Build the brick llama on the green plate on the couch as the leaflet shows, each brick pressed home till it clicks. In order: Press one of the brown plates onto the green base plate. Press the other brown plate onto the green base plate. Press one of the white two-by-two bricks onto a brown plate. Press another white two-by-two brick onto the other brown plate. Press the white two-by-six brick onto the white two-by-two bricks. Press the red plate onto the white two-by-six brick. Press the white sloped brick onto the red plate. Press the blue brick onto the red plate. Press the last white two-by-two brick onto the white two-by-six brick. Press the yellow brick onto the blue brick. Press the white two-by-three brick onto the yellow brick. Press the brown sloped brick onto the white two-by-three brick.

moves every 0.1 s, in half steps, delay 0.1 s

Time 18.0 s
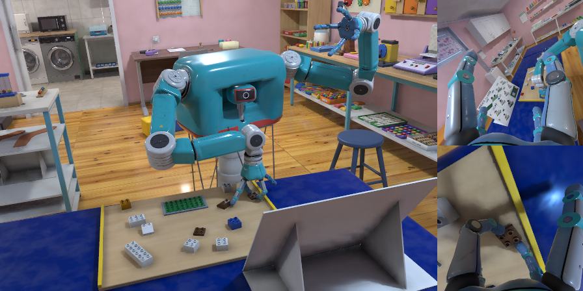C522 R524659531500600500560500420027t500480612i596500609m500520612r407500612e452609520 L598533576425506434434480573126t500573623i573500623m500427623r427500623e649594643

Rt500507496i495500504m500490495r501500501
Rt500508497i495500504r502500501
hold
Rt500509496i495500504m500488494r502500502
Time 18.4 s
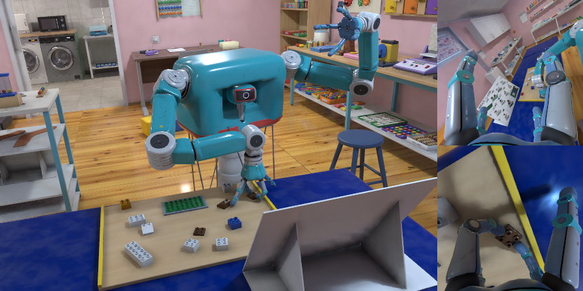C522 R524660531500600500560500420026t500480612i591500613m500519611r410500614e452609520 L598533576425506434434480573126t500573623i573500623m500427623r427500623e649594643

R500496500t500509495i494500504m500487493r506500504
R498488501
R495476499500504500500t500510493i498500502m500485491
R482464497500522500500t500511493i497500502r505500503
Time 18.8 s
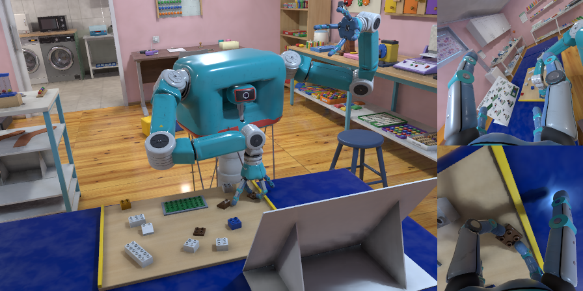C522 R524658531500600500560500420026t500480612i585500617m500520612r415500617e452608519 L598534576425506434434480573126t500573623i573500623m500427623r427500623e649594643

R467460496500542500500i496500502m500484490r505500503
R455464494500556500500
R445474493501562502500
R440482494501566502500i496500502r502500501e440482501
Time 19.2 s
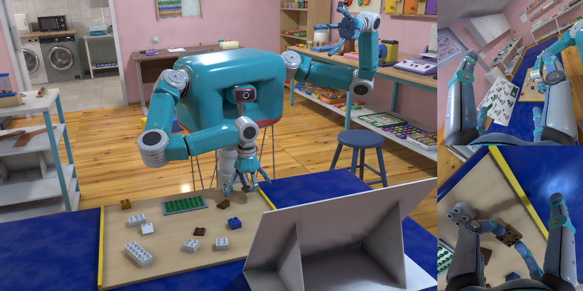C522 R516651530500600500531500405026t500480612i581500619m500520612r420500620e443606519 L598533576425506434434480573126t500573623i573500623m500427623r427500623e649594643

R439488492501568502500e437478503
R439492492500566500500
R440496494498566501500i497500501r502500501
R438498493499566503500
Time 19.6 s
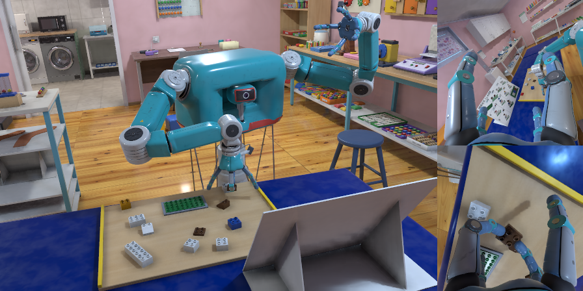C522 R503649528501600500481500402026t500480612i578500621m500520612r421500621e429602521 L598533576425506434434480573126t500573623i573500623m500427623r427500623e649594643

R438500493501568502500
R439504492501568502500
R439506492500566500500
R439508492500566500500
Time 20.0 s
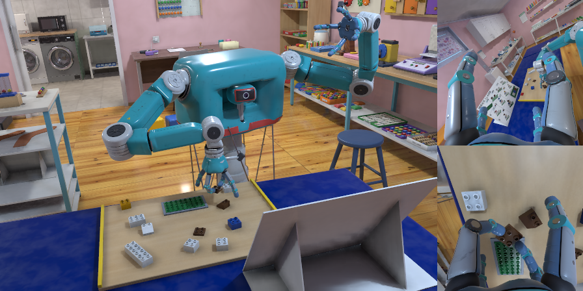C522 R488650526500600500430500428026t500480612i576500622m500520612r422500621e415600527 L598534576425506434434480573126t500573623i573500623m500427623r427500623e649594643

R442508493501564502500
R445510493499562503500
R453512495498554501500
R466512497500536500500
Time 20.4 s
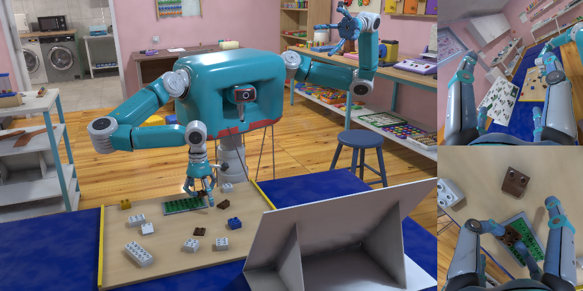C522 R477653524500600500407500463026t500480612i576500622m500520612r422500621e404596533 L598533576425506434434480573126t500573623i573500623m500427623r427500623e649594643

R480510498500518500500
R490506499
hold
hold
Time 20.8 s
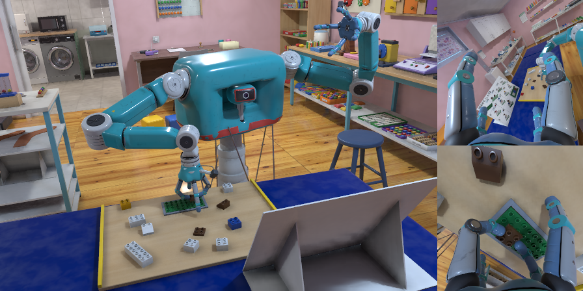C522 R473655524500600500403500475026t500480612i576500622m500520612r422500621e402595535 L598534576425506434434480573126t500573623i573500623m500427623r427500623e649594643

hold
hold
hold
hold
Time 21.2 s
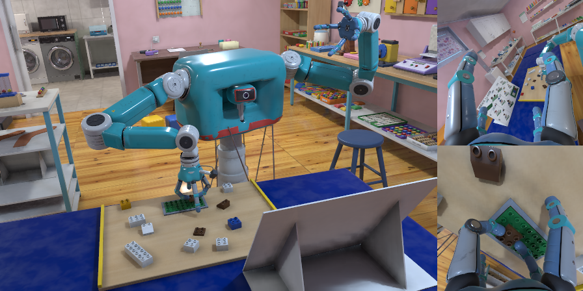C522 R473655524500600500403500474026t500480612i576500622m500520612r422500621e402595535 L598533576425506434434480573126t500573623i573500623m500427623r427500623e649594643

R500500500497500502500
R501506497494500501500
R499508498
R498508501498500501500
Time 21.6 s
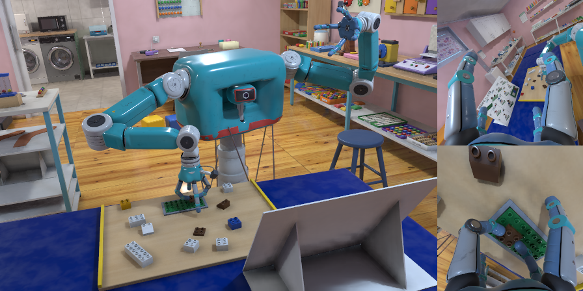C522 R473656523499600498403499474026t500480612i576500622m500520612r422500621e402596535 L598534576425506434434480573126t500573623i573500623m500427623r427500623e649594643

R500508500
R500510500
R500512500
R500516500
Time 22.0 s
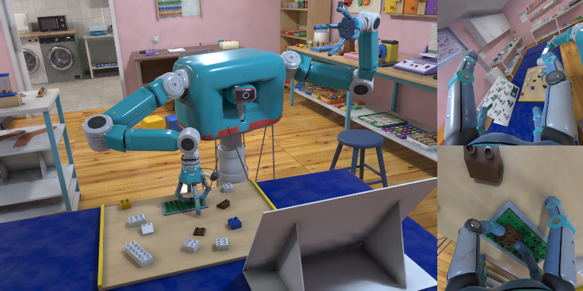C522 R473658523499600497403498474026t500481611i576500622m500520612r422500621e402597535 L598533577425506434434480573126t500573623i573500623m500427623r427500623e649594643

R500516500
R500514500
hold
hold
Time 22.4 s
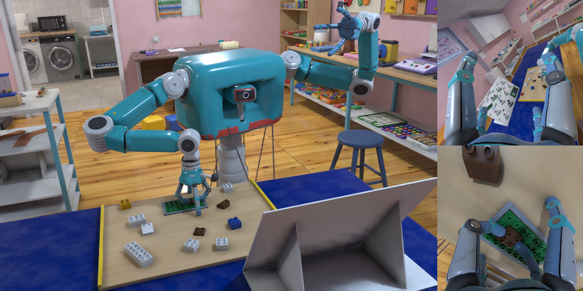C522 R473658524499600497403498474027t500481610i576500622m500521611r422500621e403598535 L598533577425506434434480573126t500573623i573500623m500427623r427500623e649594643

R497506499t500507496m500487494
R497498499t500502499m500495498
R498496501t500499500m500501500
R500494500t500498500m500503500
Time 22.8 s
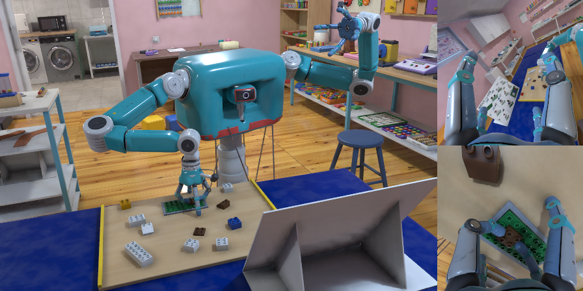C522 R473658523499600497403498474026t500481611i576500622m500520611r422500621e402597535 L598534576425506434434480573126t500573623i573500623m500427623r427500623e649594643

Rt500496500m500504500
Rt500493500i506500497m500507500r495500497
R498496501t500494500i513500493m500505500r489500494
R498494501i514500492r489500493
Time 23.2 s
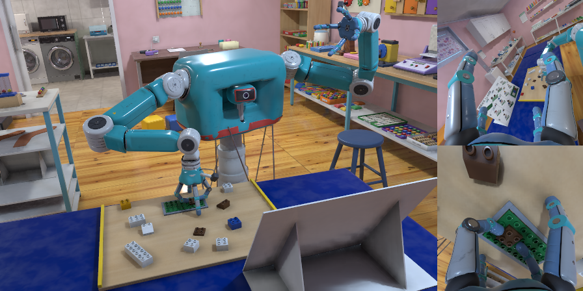C522 R473658523499600497403498474036t500476611i578500620m500525611r421500620e402597535 L598533576425506434434480573126t500573623i573500623m500427623r427500623e649594643

Rt500498500i513500491r490500493
Ri509500493r495500496
Ri507500495r494500496
hold
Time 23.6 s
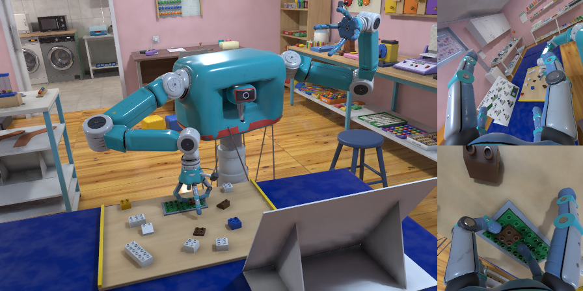C522 R473657523499600497403498474041t500473611i593500611m500527611r412500615e402597535 L598533576425506434434480573126t500573623i573500623m500427623r427500623e649594643

hold
R501490502r495500495
R500482500
R501476490
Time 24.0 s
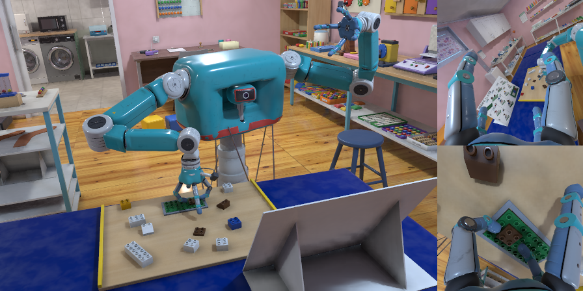C522 R473656523499600497403498474042t500472611i596500609m500527611r407500611e402596535 L598533576425506434434480573126t500573623i573500623m500427623r427500623e649594643

R502476480500496500500
R505480469500484500500
R508484463500472500500
R509488460502464499500
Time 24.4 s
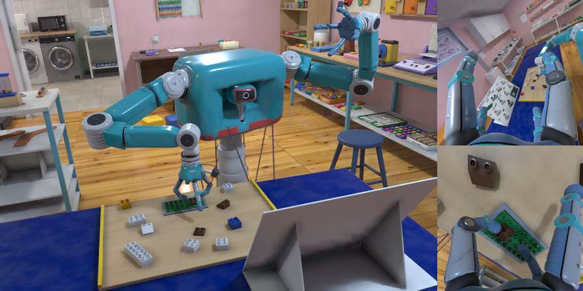C522 R474652518499600497406498466042t500472611i596500609m500527611r404500608e404594533 L598533576425506434434480573126t500573623i573500623m500427623r427500623e649594643

R506492459502464499500r500500501
R507492456500464500500
R508492458500464500500
R508494458500464500500
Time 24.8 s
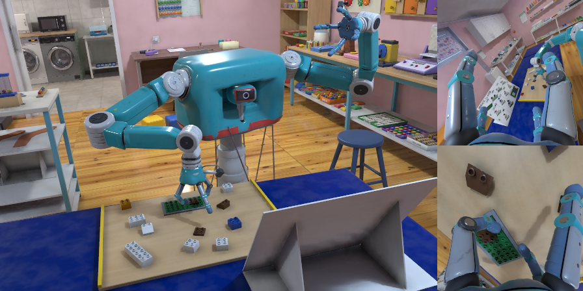C522 R476650509499600498419498442042t500472611i596500609m500527611r404500608e407593530 L598533576425506434434480573126t500573623i573500623m500427623r427500623e649594643

R508496458500464500500
R508496458502464499500
R508496458501464497500r500500499
R508498458499464498500
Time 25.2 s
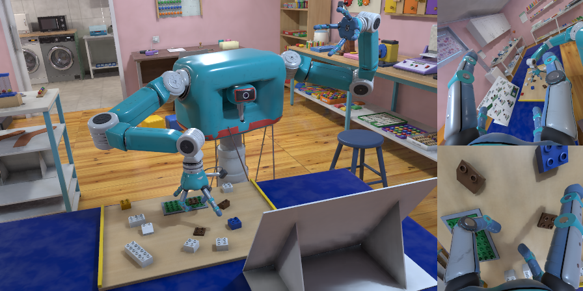C522 R478650499500600499437499422042t500472611i596500609m500527611r404500609e411593527 L598533576425506434434480573126t500573623i573500623m500427623r427500623e649594643

R508498458500464500500r499500499
R508498458500464500500
R508500458500464500500
R509504460500464500500
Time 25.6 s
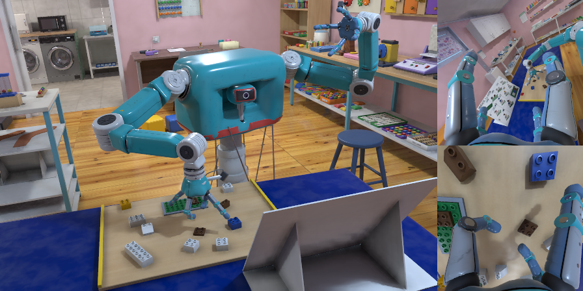C522 R479650490500600500461500408042t500472611i596500609m500527611r403500608e416593524 L598533576425506434434480573126t500573623i573500623m500427623r427500623e649594643

R508504463499466498500
R506506471499478498500
R501506483500490500500
R500502493500496500500
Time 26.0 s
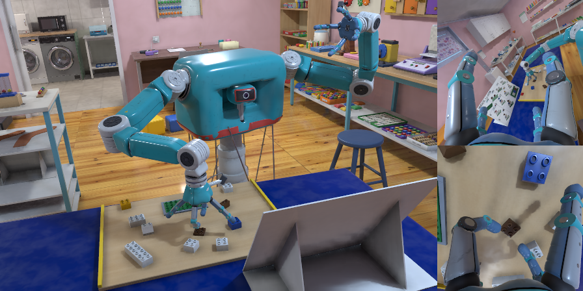C522 R481652482500600500480500402042t500472611i596500609m500527611r403500608e420594522 L598534576425506434434480573126t500573623i573500623m500427623r427500623e649594643

hold
hold
hold
hold
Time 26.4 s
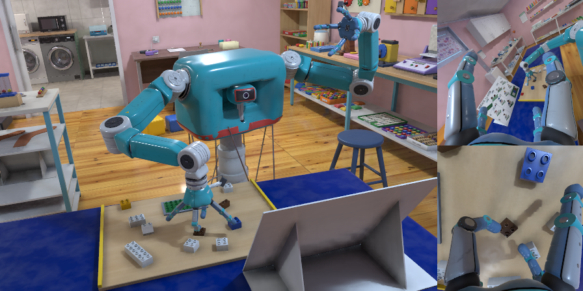C522 R481652482500600500482500402042t500472611i596500609m500527611r403500608e420594522 L598533576425506434434480573126t500573623i573500623m500427623r427500623e649594643

hold
hold
R498500501
R497504502500498500500
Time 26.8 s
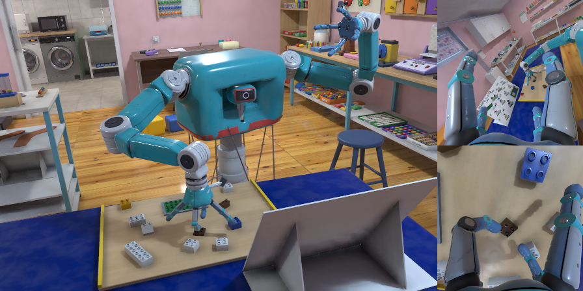C522 R481652482500600500482500402042t500472611i596500609m500527611r403500608e420594522 L598533576425506434434480573126t500573623i573500623m500427623r427500623e649594643

R495508503
R495508503500496500500
R495508503
R495508503498498501500
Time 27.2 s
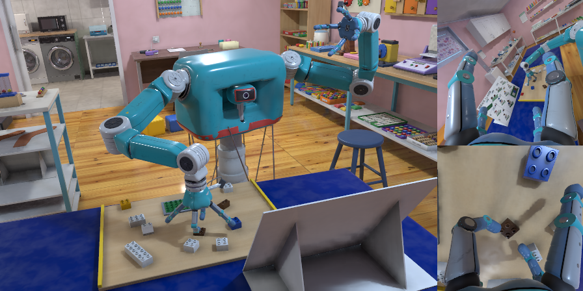C522 R480654482500600500484501401042t500472611i596500609m500527611r403500608e420595523 L598533576425506434434480573126t500573623i573500623m500427623r427500623e649594643

R498508504
R499508503500498500500
R498508501
R498508501
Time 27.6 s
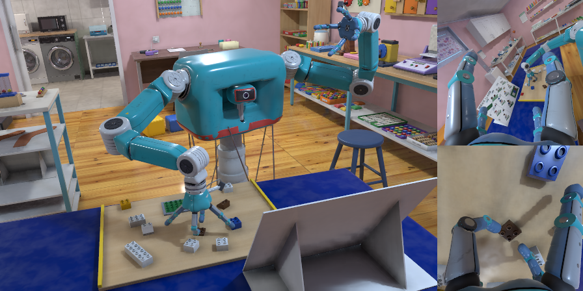C522 R480657482500600500485500401042t500472611i596500609m500527611r403500608e420596523 L598534576425506434434480573126t500573623i573500623m500427623r427500623e649594643

R499508503
R501508502
R500508500
R498508501
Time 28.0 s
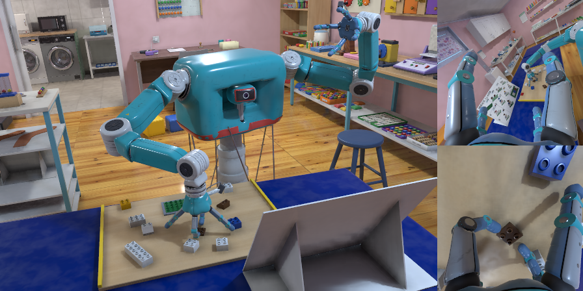C522 R480659482500600500485500401042t500472611i596500609m500527611r403500608e420597523 L598533576425506434434480573126t500573623i573500623m500427623r427500623e649594643

R498508501
R500508500
R501508502
R498498501m500501501
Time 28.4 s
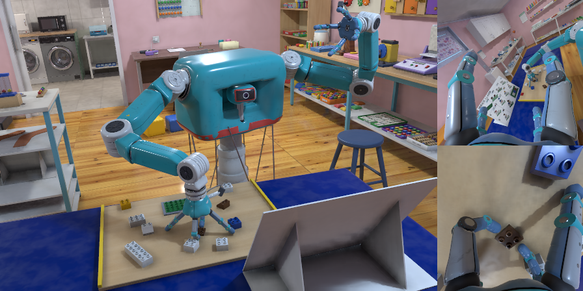C522 R479661482500600500485500401041t500472611i596500609m500527610r403500608e420598523 L598533576425506434434480573126t500573623i573500623m500427623r427500623e649594643

R499496503t500500501
hold
Rm500501501
Rm500501501
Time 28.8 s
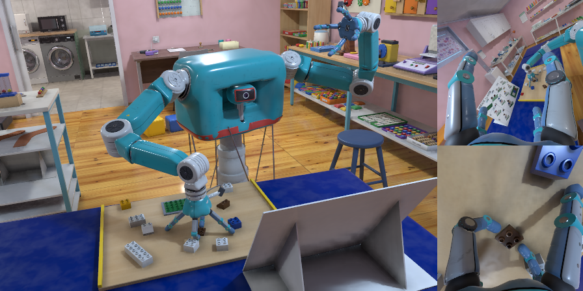C522 R479661482500600500485500401042t500472611i596500609m500527611r403500608e420597523 L598533576425506434434480573126t500573623i573500623m500427623r427500623e649594643

hold
Rt500502500m500499501
R501496502t500511500m500490501
R501492502t500513500m500488500
Rt500511500m500487500
Rt500500499m500497498
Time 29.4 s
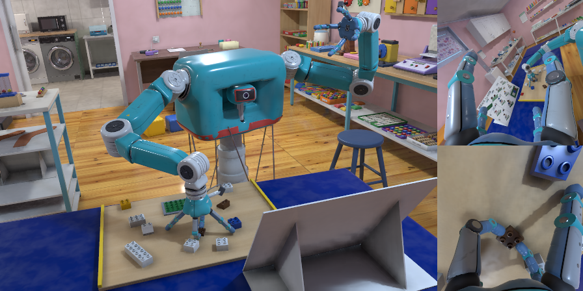C522 R480660483500600500485500401027t500481613i596500609m500521613r403500608e420597523 L598533576425506434434480573126t500573623i573500623m500427623r427500623e649594643

Rt500500496i499500501m500493494r503500502
Rt500503494i496500504m500488491r505500504
Rt500501497i495500504m500495496r505500504
Rt500505498m500495498r504500503
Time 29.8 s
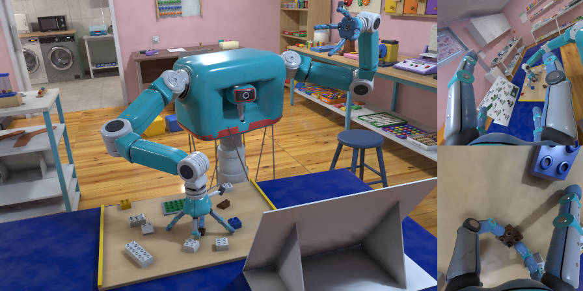C522 R480660482500600500485500401027t500479610i593500611m500519610r407500611e420597523 L598534576425506434434480573126t500573623i573500623m500427623r427500623e649594643

Ri496500503m500494498r505500503
Ri495500503m500493497r505500503
Rt500506497i495500504m500492496r504500503
R498490504t500507496i495500504m500490495
R493480509t500508496i495500503r502500502
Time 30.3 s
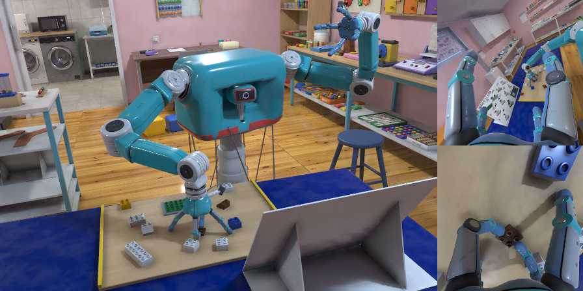C522 R480660483500600500485500401026t500480611i588500615m500519611r412500615e420597523 L598533576425506434434480573126t500573623i573500623m500427623r427500623e649594643

R486476520500510500500t500508495i499500501m500488494r504500503
R481476530500524500500t500509495m500487493r506500503
R479478538500532500500i499500501m500486491r506500503
R477480539500536500500t500510494i499500500m500485491r506500503
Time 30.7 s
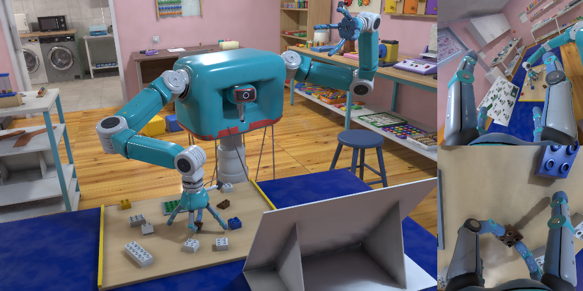C522 R477655487500600500474500404026t500480611i586500617m500520612r417500618e414594526 L598533576425506434434480573126t500573623i573500623m500427623r427500623e649594643

R475484540500538500500
R475486540500538500500r504500502
R474488543502538499500
R475490540502538499500
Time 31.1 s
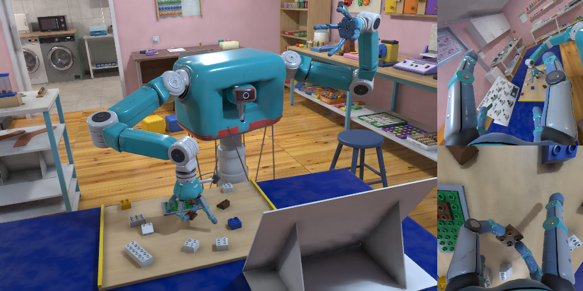C522 R471653496500600499447500415026t500480611i581500620m500520612r422500620e406590530 L598533576425506434434480573126t500573623i573500623m500427623r427500623e649594643

R475490540501538502500
R476492542501538502500r502500501
R474494543500536500500
R473496541500538500500
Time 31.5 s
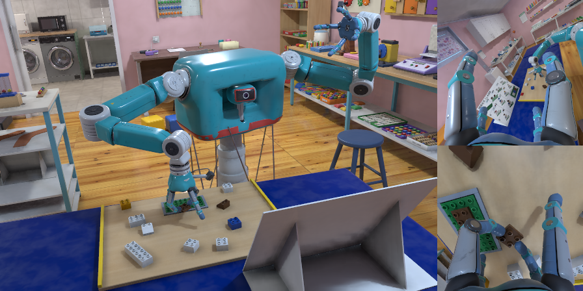C522 R466651505500600500425500433026t500480611i581500620m500520612r424500621e399585535 L598534576425506434434480573126t500573623i573500623m500427623r427500623e649594643

R473496541503538501500
R476500542503538501500
R478504541500538500500
R477510539500536500500
